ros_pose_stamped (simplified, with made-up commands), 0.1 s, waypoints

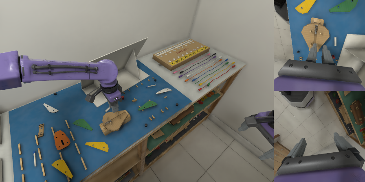R 360 -401 146, 0 0 -100, 97 22 -1, 94. L 497 135 125, 0 0 -100, 79 62 0, 21. Base. Camera 130 4 622, 69 4 -72, 6 -100 0
right_pose: {position: {x: 0.3601, y: -0.4010, z: 0.1462}, orientation: {x: -0.623, y: -0.782, z: 0.003, w: 0.001}}
right_gripper: {position: 0.0940}
left_pose: {position: {x: 0.4970, y: 0.1348, z: 0.1247}, orientation: {x: -0.438, y: -0.899, z: 0.000, w: 0.003}}
left_gripper: {position: 0.0210}
base: {forward: 0.0000, left: 0.0000, turn_left: 0.000}

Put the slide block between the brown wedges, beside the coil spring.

right_pose: {position: {x: 0.3601, y: -0.4005, z: 0.1460}, orientation: {x: -0.620, y: -0.785, z: 0.001, w: -0.003}}
left_pose: {position: {x: 0.5514, y: 0.0920, z: 0.1244}, orientation: {x: -0.422, y: -0.906, z: 0.000, w: 0.002}}
